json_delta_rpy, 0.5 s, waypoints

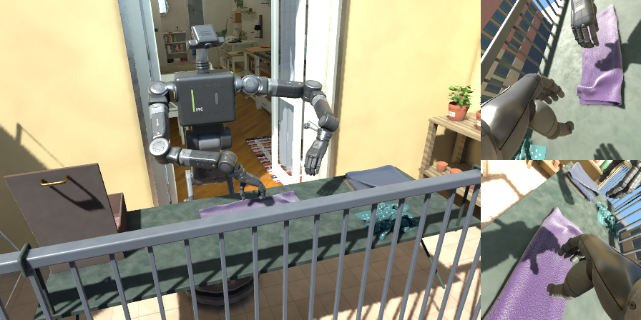R 393 141 825, -1 -1 -100, -5 100 -1, 59, tips 15 10 124, 21 84 125, 4 84 125, -13 85 122, -28 87 109. L 395 427 922, 0 1 -100, -62 78 1, 51, tips 15 -14 124, 21 -79 126, 4 -80 125, -12 -80 122, -28 -82 109. Base. Camera 1698 -135 1623, -89 16 -42, 19 98 -4

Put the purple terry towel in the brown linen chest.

{"right": {"position": {"x": -0.5, "y": 1.2, "z": -53.2}, "rotation": {"roll": 0.1, "pitch": -0.4, "yaw": 1.6}, "thumb": {"thumb_x": 0.1, "thumb_y": -0.1, "thumb_z": 0.0}, "index": {"index_x": 0.0, "index_y": 0.2, "index_z": 0.0}, "middle": {"middle_x": 0.0, "middle_y": -0.4, "middle_z": 0.0}, "ring": {"ring_x": 0.0, "ring_y": 0.4, "ring_z": 0.0}, "little": {"little_x": 0.1, "little_y": -0.8, "little_z": 0.0}}, "left": {"position": {"x": 0.0, "y": 0.2, "z": -0.2}, "thumb": {"thumb_x": 0.2, "thumb_y": 0.4, "thumb_z": -0.2}, "index": {"index_x": 0.0, "index_y": 0.3, "index_z": 0.0}, "middle": {"middle_x": 0.0, "middle_y": -0.1, "middle_z": 0.2}, "ring": {"ring_x": -0.5, "ring_y": 0.1, "ring_z": -0.5}, "little": {"little_x": 0.1, "little_y": -0.1, "little_z": 0.0}}, "base": {"forward": 0.0, "left": -0.1, "turn_left": 0.0}}
